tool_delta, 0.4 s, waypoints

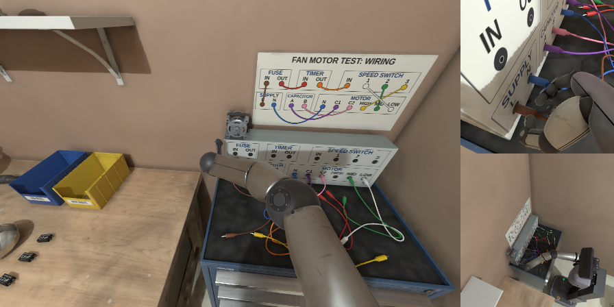R 9 507 526, -15 71 68, 94 32 -13, 9, tips 14 24 90, 15 55 91, 5 37 61, -8 34 57. Base. Head 6 38. Camera 1529, 0 62 79, 100 0 0

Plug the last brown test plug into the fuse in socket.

R485512456521479453499t500500500i500500500m500500501r500500499 B500500500 E500500
